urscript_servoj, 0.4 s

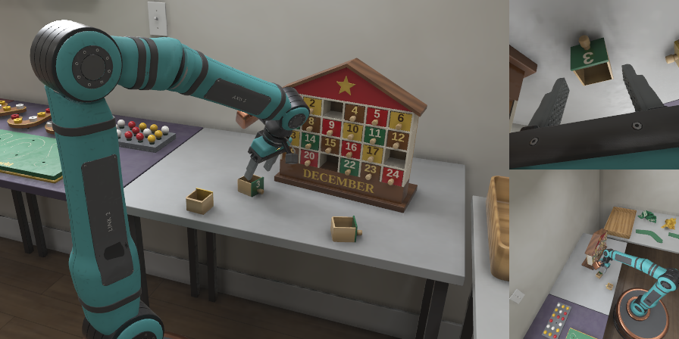R joints 16 -6 122 29 68 -106, 560 -40 78, 10 44 -89, -98 21 -1, 66. Base. Camera -515 -685 671, 77 47 -43, 52 -85 1
servoj([0.2796, -0.1087, 2.1281, 0.5013, 1.1928, -1.8436])
rq_move(102)
set_base([0.000, 0.000, 0.0000])

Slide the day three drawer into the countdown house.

servoj([0.4234, -0.0637, 2.1470, 0.7168, 1.3087, -2.0640])
rq_move(185)
